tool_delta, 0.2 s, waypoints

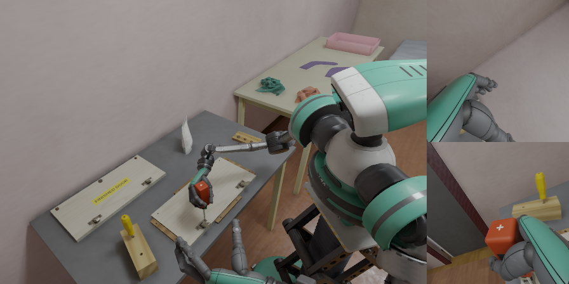R -47 793 644, 43 49 -76, -87 -1 -49, 11, tips 14 30 123, 21 58 124, 4 56 123, -12 70 121, -28 72 109. L -22 462 297, -35 -8 93, 94 -1 35, 96, tips 15 12 123, 21 -106 124, 4 -106 125, -13 -107 122, -28 -104 102. Base. Camera 970, -2 61 79, 100 3 0

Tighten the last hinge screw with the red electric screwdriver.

R502498499506499496489t500513497i500498500m500499500r500497499l500499500 L500500500 B500500500
